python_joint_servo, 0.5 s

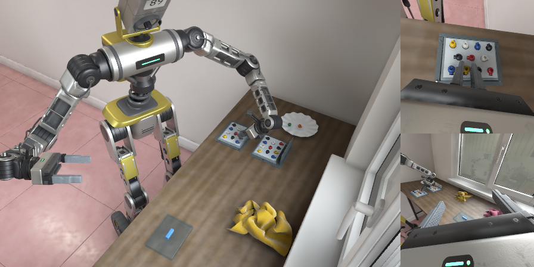R joints -10 37 47 103 -57 89 -81, 355 -376 1095, 54 84 -7, 80 -48 36, 110. L joints 32 57 -60 77 86 -102 27, 262 377 778, -67 -15 -73, -22 97 0, 16. Torso joints 455. Base. Camera 1053 -510 1821, -58 47 -67, 60 80 4
right.servo_j([-0.173, 0.648, 0.822, 1.806, -1.003, 1.557, -1.417])
right.gripper.move(0.110)
left.servo_j([0.558, 1.001, -1.039, 1.336, 1.500, -1.782, 0.471])
left.gripper.move(0.016)
torso.move(0.455)
base.move(0.000, 0.000, 0.000)

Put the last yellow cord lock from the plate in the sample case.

left.servo_j([0.554, 0.973, -1.047, 1.294, 1.481, -1.766, 0.451])
left.gripper.move(0.031)
